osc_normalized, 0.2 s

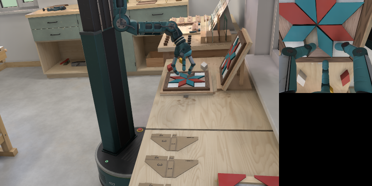R 327 122 55, 0 -1 -100, -99 13 0, 54, tips 0 -35 152, 31 18 153, -31 18 152. Base. Camera 964 -1175 635, -53 73 -43, 83 55 -11

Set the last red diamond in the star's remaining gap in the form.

[-0.056, 0.053, 0.051, 0.001, 0.000, -0.056, 0.27, 0.000, 0.000, 0.000, 0.000, 0.000, 0.000, 0.000, 0.000, 0.000, 0.000, 0.000, 0.000]
